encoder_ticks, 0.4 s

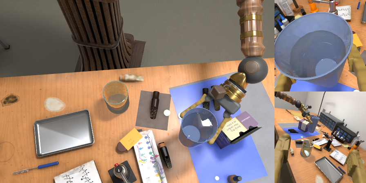R joints 147 73 38 139 26 -10 70, 382 -113 1258, 38 92 -11, 93 -37 5, 100. L joints 99 73 65 65 -18 -44 100, 590 511 1071, 70 -50 -50, -58 -81 0, 86. Torso joints 477. Camera 787 382 1774, -36 -8 -93, -19 98 -1
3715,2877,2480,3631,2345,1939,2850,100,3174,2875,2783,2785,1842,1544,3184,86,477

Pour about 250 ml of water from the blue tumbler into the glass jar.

3719,2879,2476,3632,2343,1939,2851,100,3200,2842,2766,2886,1830,1557,3183,73,477
